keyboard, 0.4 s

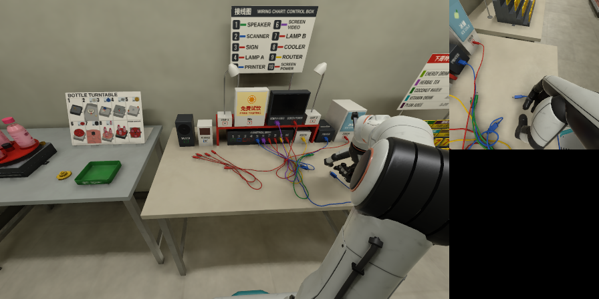R 477 537 576, -38 82 42, 88 46 -11, 3, tips 25 49 155, 26 85 157, 9 61 105, -14 57 93, -30 56 84. Base. Head -3 37. Camera 622, 0 60 80, 100 0 0

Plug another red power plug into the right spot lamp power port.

> a37 f6 w36 k10 e17 l5 x1
